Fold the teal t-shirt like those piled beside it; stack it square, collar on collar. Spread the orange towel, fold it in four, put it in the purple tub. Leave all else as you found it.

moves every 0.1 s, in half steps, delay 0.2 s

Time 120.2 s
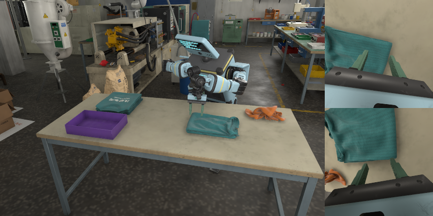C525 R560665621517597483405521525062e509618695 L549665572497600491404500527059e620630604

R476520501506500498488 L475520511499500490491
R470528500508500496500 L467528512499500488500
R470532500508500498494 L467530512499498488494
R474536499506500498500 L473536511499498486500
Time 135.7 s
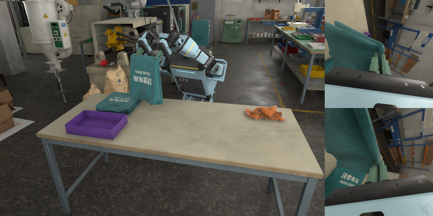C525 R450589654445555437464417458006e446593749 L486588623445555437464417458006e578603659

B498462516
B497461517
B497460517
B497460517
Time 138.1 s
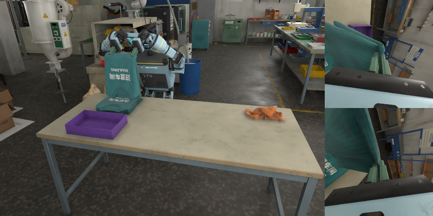C525 R402589671467555423478417449006e369593759 L445588653467555423478417449006e522603714

B497469514
B497470513
B498471512
B498473512
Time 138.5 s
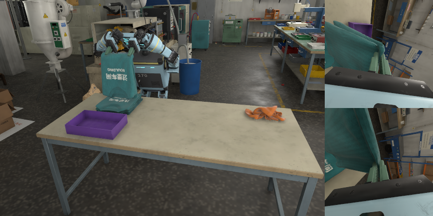C525 R395589672470555422480417448006e359593759 L439588655470555422480417448006e514603720

B498474512
B498475511
B498477510
B498478509
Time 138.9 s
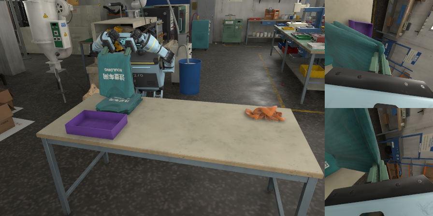C525 R389589672473555421482417448006e350593758 L434588657473555421482417448006e506603725

B498480508
B499481508
B499483508
B499485507
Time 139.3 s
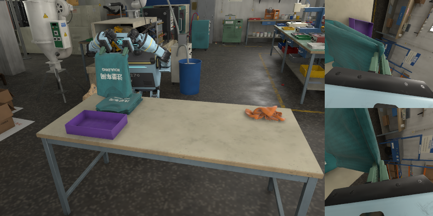C525 R385589673475555420484417447006e343593758 L430588659475555420484417447006e500603728

B498487506
B499488505
B499490504
B499492503
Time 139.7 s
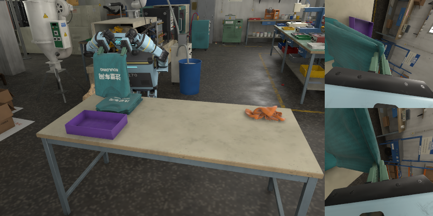C525 R382589673477555420485417447006e339594757 L428588660477555420485417447006e496603730

B499493503
B500495502
B500497501
hold
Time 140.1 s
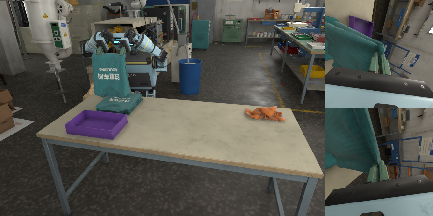C525 R380589673477555420485417447006e336593757 L426588661478555420485417447006e494603732

hold
hold
hold
hold
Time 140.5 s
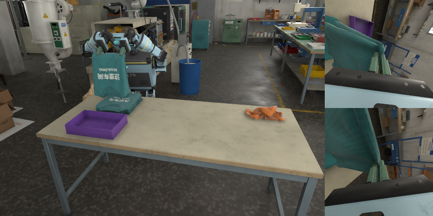C525 R380589673477555420485417447006e336594757 L426588661478555420485417447006e494603732

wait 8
R500500498 L500500498
R497500486496500502500 L497500486498500502500
R493500472494500502500 L492500470494500502500
R490500461492500502500 L490500461492500502500
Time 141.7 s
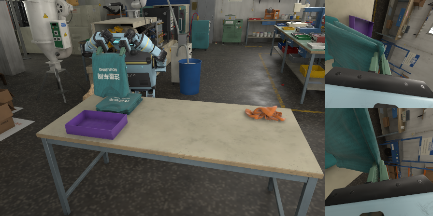C525 R380588672477554419485416448006e336594756 L425588659477555419485416447006e493604731

R488500459492500504500 L490500459490500503500
R490498459490500503500 L488500459490500503500
R490500459490500503500 L488500457490500503500
R488502459490500503500 L488502457490500505500
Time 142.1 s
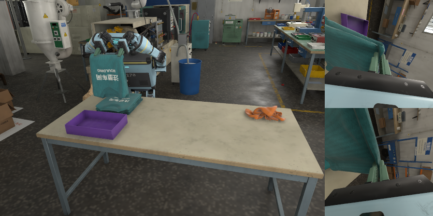C525 R378589663476549416487413453006e338596754 L423588651476549416486413453006e489605731

R488502459488500503500 L488506457490500505500
R488506457488500503500 L488508457488498503500
R488512459490500503500 L488510459488500503500
R488520461492500504500e502512492 L488520461492500504500
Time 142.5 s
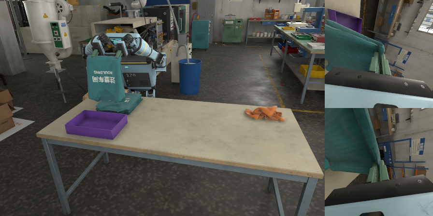C525 R375590654475542413488409460006e339599752 L421590641475542412489409460006e484608730

R490530463492500504500 L490530463492500504500
R491534472492500502500 L491534474492500502500e500520492
R495536482494500502500 L497536482494500502500e511520491
R498538492498500502500 L498536492498500502500
